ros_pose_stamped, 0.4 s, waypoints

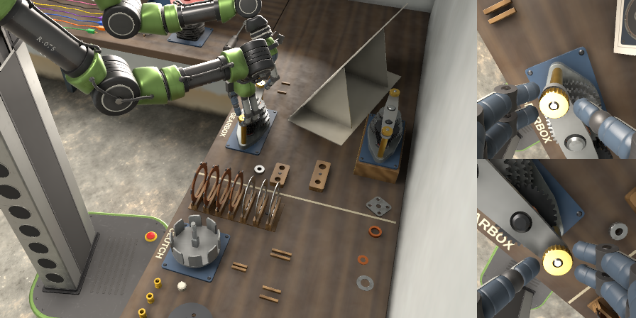R 518 91 948, 3 -3 -100, 61 -79 4, 29, tips 0 -23 145, 12 23 147, -12 23 147. L 562 251 948, -4 2 -100, 75 -66 -4, 30, tips 0 24 145, 12 -23 147, -12 -23 147. Base. Camera 609 -948 1863, -7 69 -72, 100 9 -1
right_pose: {position: {x: 0.5180, y: 0.0913, z: 0.9477}, orientation: {x: 0.946, y: 0.324, z: 0.009, w: 0.016}}
right_gripper: {position: 0.0290}
right_thumb: {thumb_x: 0.0000, thumb_y: -0.0233, thumb_z: 0.1450}
right_index: {index_x: 0.0115, index_y: 0.0226, index_z: 0.1465}
right_middle: {middle_x: -0.0115, middle_y: 0.0231, middle_z: 0.1471}
left_pose: {position: {x: 0.5617, y: 0.2512, z: 0.9477}, orientation: {x: -0.912, y: -0.411, z: 0.013, w: 0.016}}
left_gripper: {position: 0.0295}
left_thumb: {thumb_x: 0.0000, thumb_y: 0.0236, thumb_z: 0.1451}
left_index: {index_x: 0.0115, index_y: -0.0230, index_z: 0.1469}
left_middle: {middle_x: -0.0115, middle_y: -0.0231, middle_z: 0.1470}
base: {forward: 0.0000, left: 0.0000, turn_left: 0.000}

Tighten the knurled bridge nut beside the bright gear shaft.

right_pose: {position: {x: 0.5184, y: 0.0905, z: 0.9446}, orientation: {x: 0.800, y: 0.600, z: 0.009, w: 0.008}}
right_gripper: {position: 0.0307}
right_thumb: {thumb_x: 0.0000, thumb_y: -0.0237, thumb_z: 0.1450}
right_middle: {middle_x: -0.0115, middle_y: 0.0240, middle_z: 0.1470}
left_pose: {position: {x: 0.5609, y: 0.2519, z: 0.9441}, orientation: {x: -0.745, y: -0.667, z: 0.011, w: 0.008}}
left_gripper: {position: 0.0302}
left_thumb: {thumb_x: 0.0000, thumb_y: 0.0238, thumb_z: 0.1451}
left_index: {index_x: 0.0115, index_y: -0.0235, index_z: 0.1469}
left_middle: {middle_x: -0.0115, middle_y: -0.0233, middle_z: 0.1470}
base: {forward: -0.0001, left: -0.0001, turn_left: 0.000}
